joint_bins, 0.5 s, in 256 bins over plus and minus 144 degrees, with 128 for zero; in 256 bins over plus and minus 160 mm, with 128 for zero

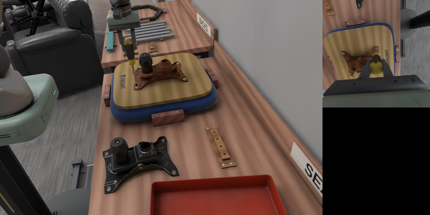R joints 0 19 25 115 -11 48 -55, 450 161 258, 0 0 -100, -100 6 0, 31. Torso joints 559. Base. Camera 492 -770 624, 4 81 -58, 99 -13 -11

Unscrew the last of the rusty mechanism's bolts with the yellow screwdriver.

138 130 140 128 122 129 76 50 128 128 128 128
